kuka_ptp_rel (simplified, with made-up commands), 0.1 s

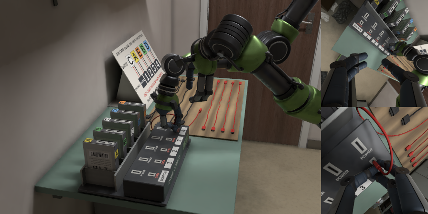R joints -25 26 64 13 -73 147, 567 12 87, -19 -26 -95, -51 -80 32, 0, tips 0 0 140, 12 13 149, -12 -11 140. L joints 22 -1 133 59 -98 130, 466 224 323, 27 -27 -92, 52 -76 38, 32, tips 0 25 146, 12 -24 146, -12 -24 147. Torso joints 785. Base. Camera 315 1092 690, 25 -87 -43, -96 -26 -2

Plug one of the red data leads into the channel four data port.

L: GRIP(32.0)
